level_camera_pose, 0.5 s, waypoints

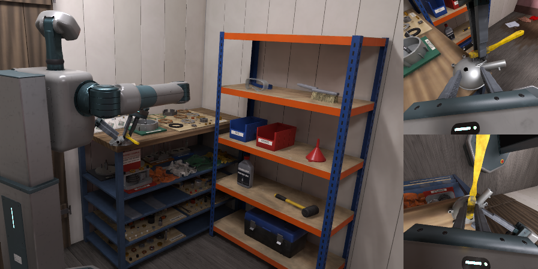R -396 548 1837, -36 93 -5, -82 -34 -47, 21. L -467 565 1864, 75 65 11, 14 0 -99, 58. Base. Camera 1470, 1 28 96, 100 -4 0
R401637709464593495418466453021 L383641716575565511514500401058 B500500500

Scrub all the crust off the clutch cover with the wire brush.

R404639704464593495418466453000 L383644716574567510515499401058
